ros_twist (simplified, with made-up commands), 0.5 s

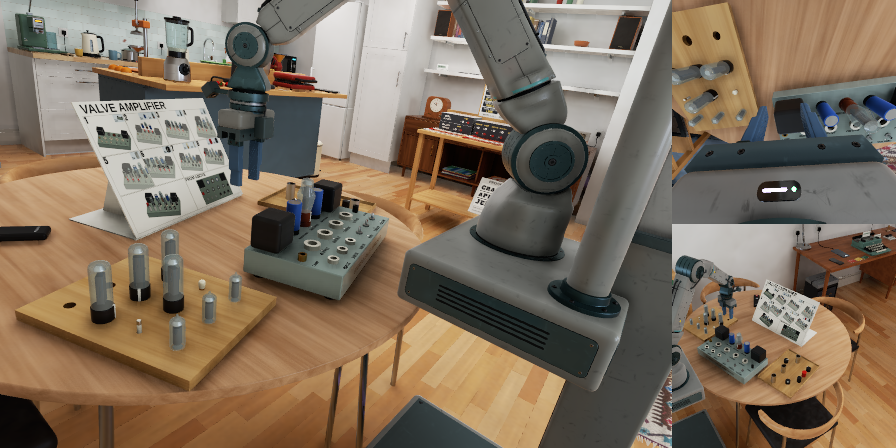R 486 285 919, -1 -1 -100, 29 -96 0, 47. Base. Camera -99 772 1128, 56 -75 -35, -77 -63 13

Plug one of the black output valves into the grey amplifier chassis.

twist: {linear: {x: 0.012, y: 0.227, z: -0.060}, angular: {x: 0.00, y: 0.00, z: -0.06}}
gripper: {position: 0.047}
cmd_vel: {linear: {x: 0.000, y: 0.000}, angular: {z: 0.000}}
